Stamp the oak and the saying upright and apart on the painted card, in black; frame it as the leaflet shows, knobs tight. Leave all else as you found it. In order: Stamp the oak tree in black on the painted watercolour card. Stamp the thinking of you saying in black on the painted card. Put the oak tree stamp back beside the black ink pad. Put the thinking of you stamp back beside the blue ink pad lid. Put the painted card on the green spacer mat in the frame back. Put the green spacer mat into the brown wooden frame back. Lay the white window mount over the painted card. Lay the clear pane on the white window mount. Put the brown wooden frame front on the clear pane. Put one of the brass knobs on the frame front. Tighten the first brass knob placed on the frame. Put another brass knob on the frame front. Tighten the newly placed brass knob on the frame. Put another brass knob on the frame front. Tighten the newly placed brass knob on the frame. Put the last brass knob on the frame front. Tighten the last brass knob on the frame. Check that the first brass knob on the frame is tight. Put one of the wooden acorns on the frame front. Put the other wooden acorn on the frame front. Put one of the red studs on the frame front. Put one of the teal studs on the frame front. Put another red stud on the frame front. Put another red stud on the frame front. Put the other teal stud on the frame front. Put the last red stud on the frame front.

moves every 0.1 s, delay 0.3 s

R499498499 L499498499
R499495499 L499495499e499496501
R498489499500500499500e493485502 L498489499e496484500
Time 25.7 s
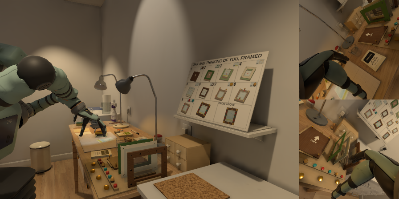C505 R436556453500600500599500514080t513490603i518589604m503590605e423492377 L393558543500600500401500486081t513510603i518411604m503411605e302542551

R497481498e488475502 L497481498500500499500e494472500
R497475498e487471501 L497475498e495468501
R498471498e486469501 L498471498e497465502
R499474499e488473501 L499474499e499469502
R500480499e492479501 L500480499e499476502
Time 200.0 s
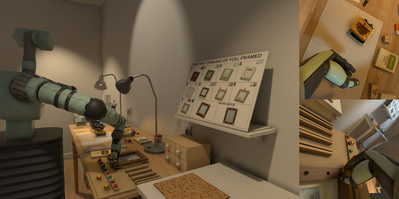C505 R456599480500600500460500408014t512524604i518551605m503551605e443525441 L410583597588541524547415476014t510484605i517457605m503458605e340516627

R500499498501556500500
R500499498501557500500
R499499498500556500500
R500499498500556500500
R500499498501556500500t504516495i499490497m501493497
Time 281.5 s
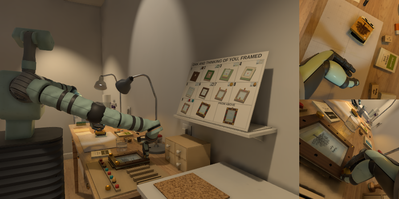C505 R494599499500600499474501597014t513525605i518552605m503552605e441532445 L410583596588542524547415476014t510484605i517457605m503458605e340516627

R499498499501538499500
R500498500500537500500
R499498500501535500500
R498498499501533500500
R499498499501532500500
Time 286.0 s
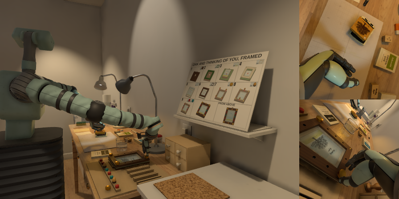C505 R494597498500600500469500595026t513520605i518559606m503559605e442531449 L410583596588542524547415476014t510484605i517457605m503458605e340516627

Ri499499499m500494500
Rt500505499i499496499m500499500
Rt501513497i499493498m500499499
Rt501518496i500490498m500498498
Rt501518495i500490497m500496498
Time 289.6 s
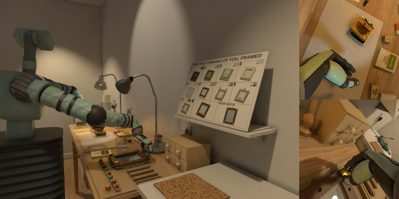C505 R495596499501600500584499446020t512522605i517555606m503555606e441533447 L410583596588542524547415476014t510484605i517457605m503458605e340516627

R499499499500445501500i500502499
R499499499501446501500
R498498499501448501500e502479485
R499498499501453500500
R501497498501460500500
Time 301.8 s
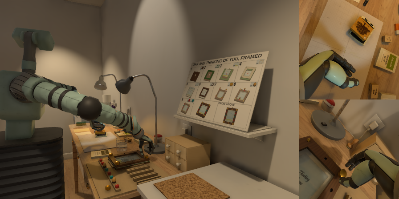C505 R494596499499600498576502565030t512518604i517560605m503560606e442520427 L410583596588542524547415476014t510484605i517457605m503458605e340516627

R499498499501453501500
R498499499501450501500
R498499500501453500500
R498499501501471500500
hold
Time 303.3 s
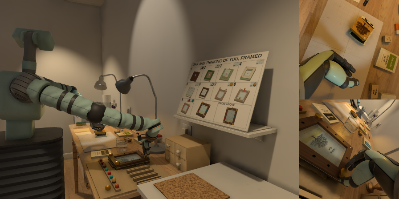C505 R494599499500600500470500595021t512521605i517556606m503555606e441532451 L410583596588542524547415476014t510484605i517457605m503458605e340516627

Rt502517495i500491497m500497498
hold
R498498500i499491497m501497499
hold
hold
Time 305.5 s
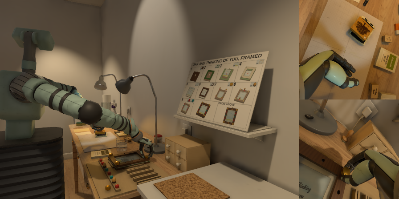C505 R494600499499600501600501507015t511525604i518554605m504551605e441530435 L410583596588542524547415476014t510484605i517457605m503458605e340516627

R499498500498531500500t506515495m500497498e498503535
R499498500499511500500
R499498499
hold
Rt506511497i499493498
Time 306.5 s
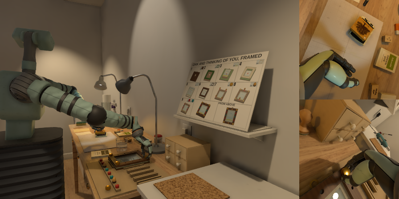C505 R495600499501600500574500433016t510524604i518554605m504552605e440535453 L410583596588542524547415476014t510484605i517457605m503458605e340516627

R499487499500480501500t501497500i500504500m500503500
R499490499500467501500i500502500m500504500
R499494499500456500500t501498500i500502500m500504500
R499497499501452500500t501499500i500501500e501487462
R499498499501451501500t502499500i500502500
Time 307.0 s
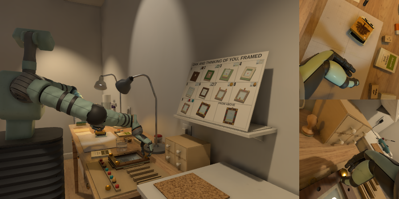C505 R495596499500600499587500451023t510521604i518558605m504556605e441532444 L410583597588542524547415477014t510484605i517457605m503458605e340516627

R499498499500450501500m500501500
R499498499500454501500
R500497500501472500500
hold
hold
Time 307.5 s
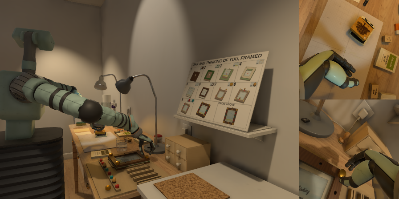C505 R494596499500600498592501540028t512519604i518560605m504559605e441525427 L410583596588542524547415476014t510484605i517457605m503458605e340516627

R499499499501500500500
hold
hold
hold
hold
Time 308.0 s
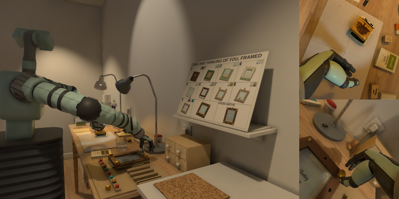C505 R494595499501600499584500554028t513519604i518560605m504560605e441524426 L410583596588542524547415476014t510484605i517457605m503458605e340516627

hold
R499499501
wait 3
R500504499500500501500t500505500i500495500m500496500
R500510498t500510500i500490500m500490500
R500509499t500504499i500498499m500499500
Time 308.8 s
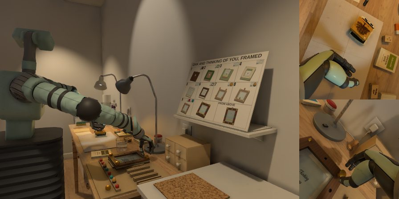C505 R494595500501600500584500554028t513519604i518560605m504560605e441524426 L410583596588542524547415476014t510484605i517457605m503458605e340516627

R500505500t501510498i500495499m500498500
Rt501511497
R499500500t501513497i500494499m500497499
Rt502514496i499494498
Rt502514496i499493498m500497499
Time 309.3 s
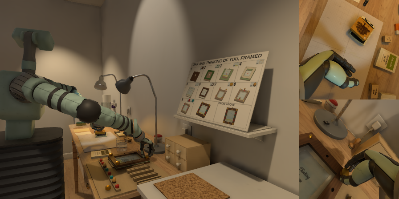C505 R495599499500600500584501554019t512523604i518554605m504555605e441526428 L410583596588541524547415476014t510484605i517457605m503458605e340516627

Rt502515495i499492497
Rt502516495i500491497
Rt503517495m500497499
R500499500500503500500t503518494i500490497
R500499500500517500500t503519494i499490497
R500500500500532500500t503520494i499489497m500497499e499510513
R501499500500540499500t504521493i499488496m500496499
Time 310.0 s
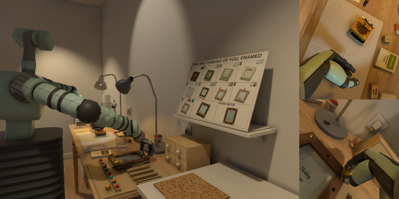C505 R495599499499600499585501552016t512524604i518553604m503553604e441527428 L410583596588542524547415476014t510484605i517457605m503458605e340516627

R501498499500539499500t505522492m500495498
R501499499500524499500t508523491i499488495
R500499499499508499500
Rt512524490i498488495m501494497
R501498499500501499500
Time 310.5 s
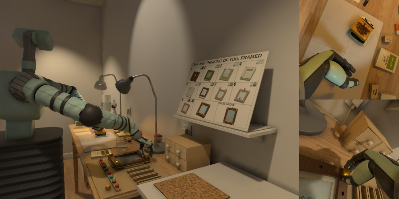C505 R495600499499600500600501496014t506526603i519552604m503553604e440532435 L410583597588542524547415477014t510484605i517457605m503458605e340516627

R501498499t513525490i498486494m501493497
Rt513527489i498485494m500492497
Rt510521493i498488496m500494498
Rt503507498i499496499m500498499
R501497499t499500500i500501500m500501500
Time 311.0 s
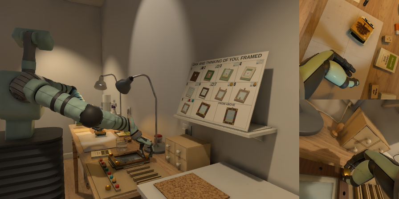C505 R495600499500600500600500495014t508526603i519552604m504553604e440532436 L410583596588542524547415476014t510484605i517457605m503458605e340516627

R500496499t500499500i500502500m500502500
R500495499500499500500t500499500i500503500m500502500
R500491499500490500500t501499500m500503500
R499487499500481500500t501497499i500504500m500504500
R499489500500475500500i500502500
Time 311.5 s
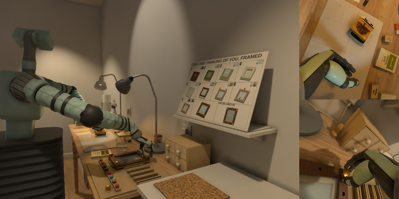C505 R495599499500600500600500495019t506523604i519554605m503555604e440532436 L410583596588542524547415476014t510484605i517457605m503458605e340516627

R499494500500472500500t503497500i500503500e502487486
R499497500501471500500t504498501i499502501m500502501
R499497499501473501500i499502501
R499497499501483500500t503499501i499502501
hold
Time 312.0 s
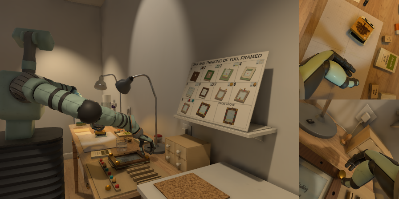C505 R495595499500600499591500541026t509519603i519558605m503559605e441526428 L410583596588542524547415476014t510484605i517457605m503458605e340516627

Ri500501500
Rt501500500
R499500500t501503500i500496500m500497500
R499506500500500501500t501509500i500494500m500495500
R499512500t500510500i500494500m500495500
R499509499t500504500i500494500m500495500
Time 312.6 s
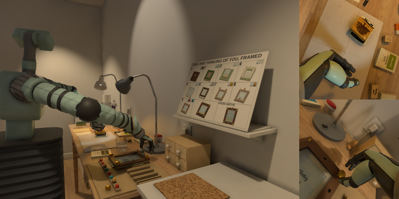C505 R495595499500600500584500554029t512518604i518560606m503560605e441524426 L410583596588542524547415476014t510484605i517457605m503458605e340516627

R499505499t500499500i500494500m500495500
R500503500t500503499i500498499m500499499
Rt501515496i499492497m500497498
Rt503527490i499486494m500494497
Rt504533485i499482492m501492496
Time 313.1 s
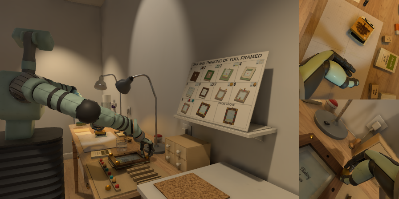C505 R495599499499600500584501554018t512522605i518553606m503553606e440527428 L410583596588542524547415476014t510484605i517457605m503458605e340516627

Rt504531486
Ri499481492
hold
R500498501500502500500t505530487
R500498501500513500500i497482492m500493497
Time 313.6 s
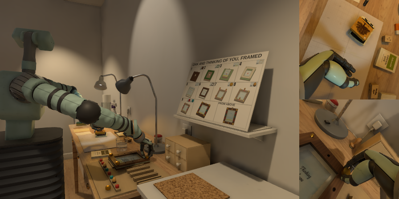C505 R495600499499600500584501554014t512525604i518552605m504551604e440527427 L410583596588542524547415476014t510484605i517457605m503458605e340516627

R500498501499525500500t505529488i496483493
R500498501499531499500
R500498501500530499500t507524491i495487495m500494498
R500498500500519499500t510524491
Rt513524491i499488495
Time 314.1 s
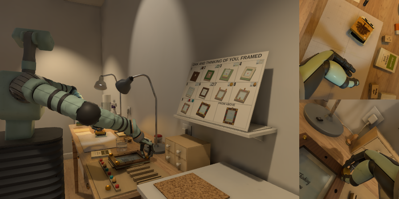C505 R495600499499600500595501531013t509525604i520550605m504552604e440531431 L410583596588542524547415476014t510484605i517457605m503458605e340516627

Ri499488495m500492497
hold
Rt506519494i499491497m500494498
R500497499t501507498i500497499m500498499
Rt499500500i501500500m500501500
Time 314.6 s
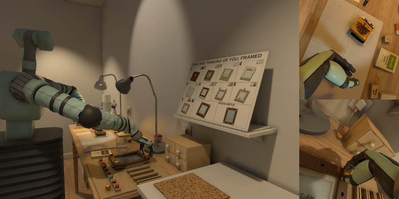C505 R495600499500600500600500509014t511525604i518550605m504553605e440533433 L410583596588542524547415476014t510484605i517457605m503458605e340516627

R500496499t499499500i500501500m500502500
R500495499500499500500t500499500i500502500m500502500e502494501
R499491499500491500500t500499500i499502500m500503500
R499487499500481500500t501496499i499506500m500506500
R499489500500470501500t502496499i499508500
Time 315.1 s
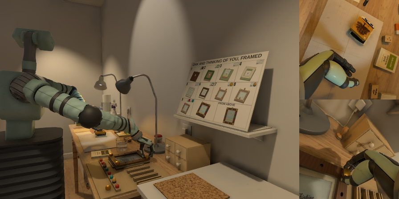C505 R495600499500600500600500509018t510522605i519552605m504554605e440531433 L410583596588542524547415476014t510484605i517457605m503458605e340516627

R499493500501466501500t502497500i499506500
R499496500501478500500
Rt501501500
R499499499500498500500
hold
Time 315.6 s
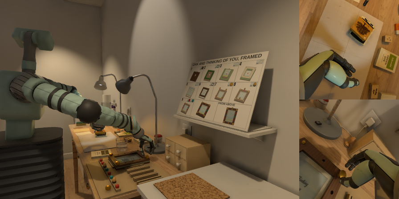C505 R495595499500600499586501551029t512518604i518560605m504560605e441525427 L410583596588542524547415476014t510484605i517457605m503458605e340516627

hold
R499505499501500500500t500502500i500497500m500498500
R499511499t500508500i500492500m500492500
R499509500t500503500i500497500m500498500
R499504500t501511498i500493498m500497499
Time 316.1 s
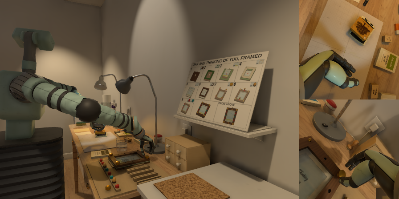C505 R495596499500600500584500554029t513519604i517560605m504560605e440526426 L410583596588542524547415476014t510484605i517457605m503458605e340516627

R499501500t502521493i500489496m500496498
Rt503529488i499484493m500492497
hold
Rt503528488i499483493m500493498
hold
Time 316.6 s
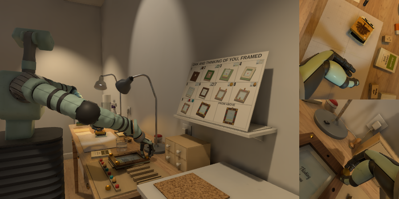C505 R495600499499600500584500554017t513524604i518553604m504554604e440528427 L410583596588542524547415476014t510484605i517457605m503458605e340516627

Rm500495498
hold
R500498500500503500500
R500498500500514500500
R500497500500525500500
R501497500500531499500
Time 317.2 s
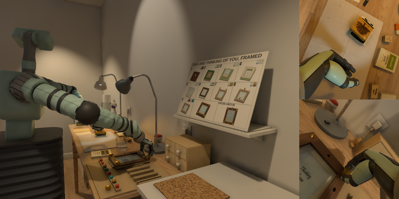C505 R495600499499600500584500554015t513525604i516553604m503552604e440528427 L410583596588542524547415476014t510484605i517457605m503458605e340516627

R501497499500530499500e501508517
R500497499500519499500
Rt511526489i500484494m501492497
hold
hold
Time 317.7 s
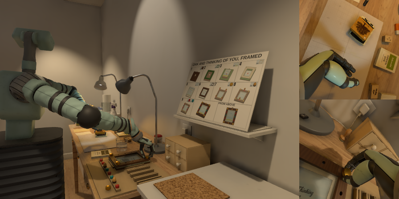C505 R495600499499600501599500511014t506526603i517552604m503554604e439532433 L410583596588542524547415476014t510484605i517457605m503458605e340516627

Rt513526489i499485494
hold
Rt507514496i499492497m500495498
R500497500t499500500i499500500m499500500
R500496500t499499500i499501500m500501500
R499496500t500499500i500502500m500502500
R499493499500495500500t501499500i500502500m501502500
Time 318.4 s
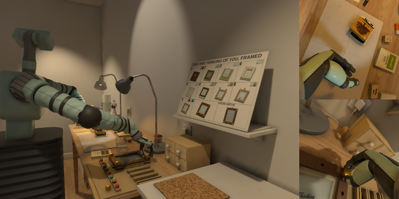C505 R495600499500600500600500509014t506526603i519551604m504554604e439532433 L410583596588542524547415476014t510484605i517457605m503458605e340516627

R499488499500486500500t501498500i500503500m500503500
R498488500500476500500t501497499i500504500m500503500
R498492499500466500500t503496500
R499495499501470500500t504497501i499503501
R500497499501486500500t505498502i499503501m500501501
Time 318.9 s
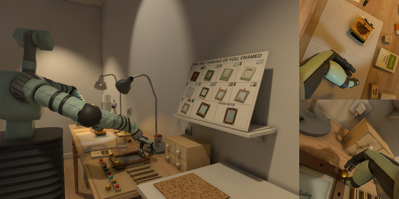C505 R495596499500600500597500523021t506522603i519555604m504557604e440529429 L410583596588542524547415476014t510484605i517457605m503458605e340516627

Rt504499501
Rm500501501
Rt502500500
R499503499t501507500i500495500m499495500
R500509499t501511500
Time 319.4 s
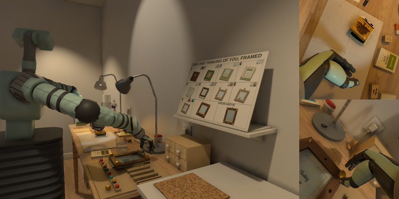C505 R495595499500600500584500554028t511518604i518559605m504559605e440526426 L410583596588542524547415476014t510484605i517457605m503458605e340516627

R500511499499499501500t500508500i500494500m500494500
R499508499t500501500i500494500m500494500
R500506499500500500500i500496500m500497500
Rt501509497i500495498m500498498
Rt501512497m500499499
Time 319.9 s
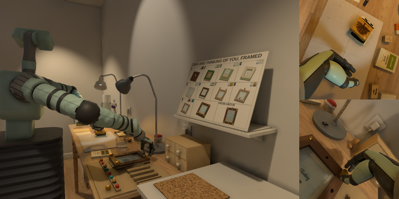C505 R495598499499600500584501554018t513523605i518554606m503554606e440528427 L409583596588541524547415476014t510484605i517457605m503458605e340516627

R499499499t501515496i500495498m500498499
Rt501515496m500497499
Rt501515496i499493498
Rt501516496m501496499
Rt501517495i499492497
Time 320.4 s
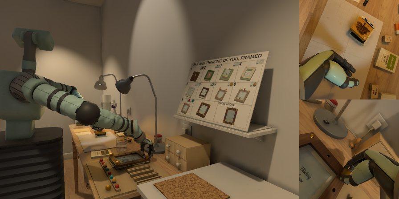C505 R495600499499600500584501554016t513524605i518552605m503552605e440528427 L410583596588542524547415476014t510484605i517457605m503458605e340516627

R500498500500508500500t501518495i499491498
R500498499500521500500t501519494i499491497m500495498
R500499500500529499500
R500499500499531499500t503521493i499489496m500494497e500509517
R500498499499524499500t506522492
R500498499500512499500t508522492i500488496m500493497
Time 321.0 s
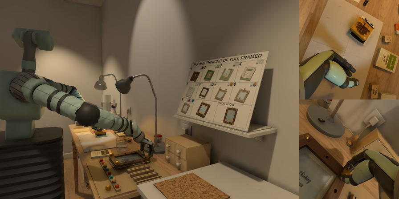C505 R495600499499600500593501535015t511524605i518552605m504552605e439532429 L410583596588542524547415476014t510484605i517457605m503458605e340516627

Rt509523492m500492497
Rt510524491i499488496
Rt511525490i498487495m500491496
Rt506513497i499493498m500496499
Rt499500500i501500500m501500500
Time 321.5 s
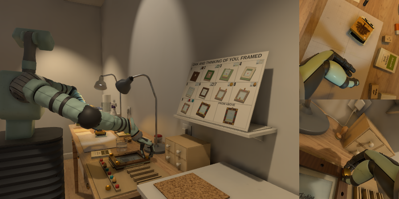C505 R495600499500600500600500508014t508525604i519551605m503553605e439533433 L410583596588542524547415476014t510484605i517457605m503458605e340516627

R501497499t500499500i501501500m500501500
R500496499t500499500i500502500m500502500
R499493499500495500500t501499500i500502500m500503500
R499488500500486500500t500498500i500503500m500503500
R499488500500476501500t503495500i499506500m500505500
R499492500500466501500t504496500i499506500
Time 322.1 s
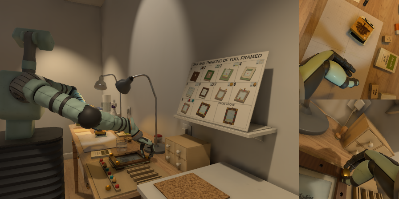C505 R495599499500600500600500509019t507522605i519553605m503554605e439532432 L410583596588542524547415476014t510484605i517457605m503458605e340516627

R499495499501471500500
R500496499501486499500t503500500i499502500
Rm500501500
hold
hold
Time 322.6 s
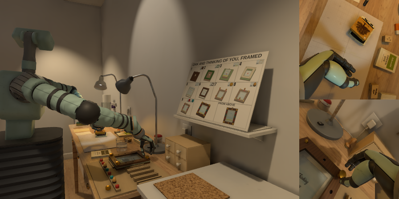C505 R495595499500600500585500552029t511518605i518560605m503559605e440527426 L410583596588542524547415476014t510484605i517457605m503458605e340516627

R498506499500500501500t501506500i500494500m500494500
R498512499i500490500m500489500
R499510499i500495500m500494500
R499505499t500500499i500494500m500494500
Rt500507498i500496499m500499499
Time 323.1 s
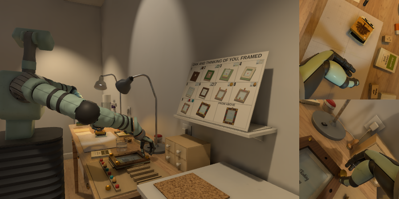C505 R495598499499600500585501553021t513522605i518555606m503555606e440528427 L410583596588542524547415476014t510484605i517457605m503458605e340516627

Rt501519494i499488496m500495497
Rt503529489i499482492m501492496
Rt503530488i499482492m501491496
Rt503529487i499481492m501490496
Ri498482492
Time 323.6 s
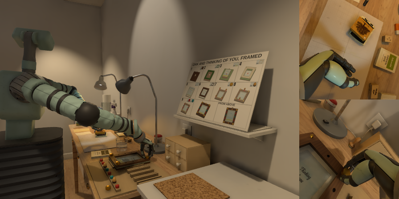C505 R495600499499600500585501553014t513524604i518551605m503551605e439529427 L410583596588542524547415476014t510484605i517457605m503458605e340516627

Ri496484493
R500498500500502500500t503527488i493487494
R501498500500514500500
R501498499500526500500t504525490i496487494m500490496e500507510
R500498499500531500500i498487495m500490496
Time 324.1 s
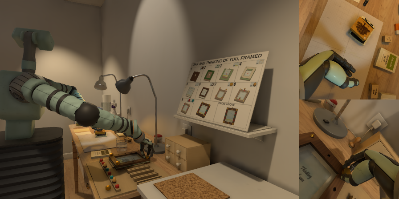C505 R495600499499600500585501552012t512526604i521549605m503552605e439530427 L410583596588542524547415476014t510484605i517457605m503458605e340516627

R500498499499529500500t505520493i498489496
R500497499499518499500t506518494i499490497m501491497
Rt506517494i499491496m501493497
R498498499500501500500t506516495i499493497m501493498
Rt503512496i499495498m501494498
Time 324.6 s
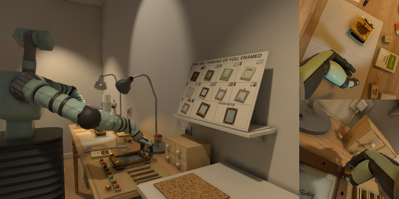C505 R495600499500600500600501508008t510527604i518547605m503550605e439534433 L410583597588542524547415477014t510484605i517457605m503458605e340516627

Rt501508498i499496499m501495499
R499498499t500503499i500498499m500498499
Rt500501500i500499500m500500499
R499497499t500501499i500500499m500500499
R499495499500498500500t500500499i500500499m500501499
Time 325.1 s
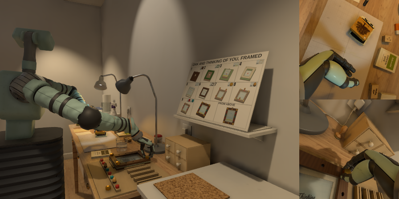C505 R495600499500600500600500507012t514526605i519549605m503552606e439534433 L410583596588542524547415476014t510484605i517457605m503458605e340516627

R499491499501490500500t500499499i500501499m500501499
R499486499501481500500t500496500i500506500m501504500
R499488499500471500500t499493500i500510500m501507500
R499493499500466500500t499495500i499509500m501506500
R500496499501478500500i499505500m500503499
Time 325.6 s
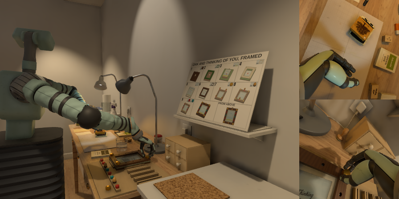C505 R495597499499600500597500522017t514523604i519551605m502555605e439531430 L410583596588542524547415476014t510484605i517457605m503458605e340516627

R500497499501492500500e502494499
R499498500m500499500
hold
R499500500t500502500i499499500m500498500
R500506498t500508500i499493500m500493500
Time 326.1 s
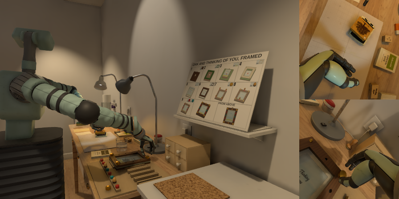C505 R495595499500600500585500553029t513518604i518560605m503561605e440527426 L410583596588542524547415476014t510484605i517457605m503458605e340516627

R501511497t500507500m500494500
R501509499t500507499i500496500m500498500
R500505499t500509498i500496499m500498499
Rt500511497
R500500500t500512497i500494498m501496499
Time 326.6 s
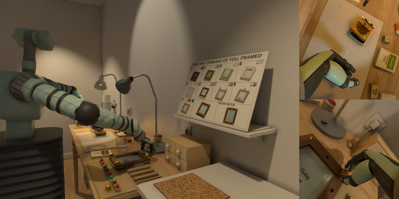C505 R496599498499600500585501553019t513522604i517554605m503555605e439529427 L410583596588542524547415476014t510484605i517457605m503458605e340516627

Rt500513496i500494498
Rt501514496i500493498m500497499
Rt501515496m500497499
Rt501516495i499493498m500496499
Rt501517495i499492498
R500499500500502500500t501518494i499491497m500496499
R500499500500514500500t501519494
R501498499500526500500t501521493i500490496m500495498
